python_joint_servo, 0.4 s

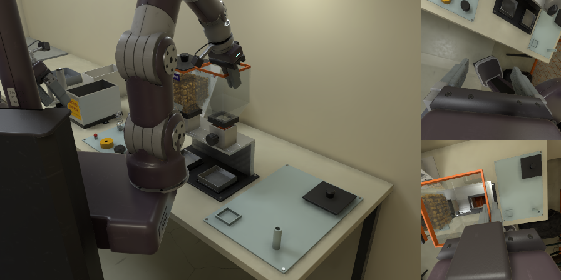R joints 14 -1 26 99 -15 38 35, 455 -325 375, 29 -24 -93, -62 -78 1, 7. L joints 19 13 -9 136 38 45 105, 368 190 338, 17 -40 -90, -49 -83 27, 94. Torso joints 776. Base. Camera -637 -394 792, 87 11 -49, 12 -99 -2
right.servo_j([0.246, -0.022, 0.448, 1.723, -0.268, 0.659, 0.607])
right.gripper.move(0.007)
left.servo_j([0.326, 0.223, -0.148, 2.366, 0.666, 0.778, 1.830])
left.gripper.move(0.094)
torso.move(0.776)
base.move(0.000, 0.000, 0.000)

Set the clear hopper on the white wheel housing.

right.servo_j([0.256, -0.015, 0.462, 1.730, -0.251, 0.622, 0.595])
right.gripper.move(0.000)
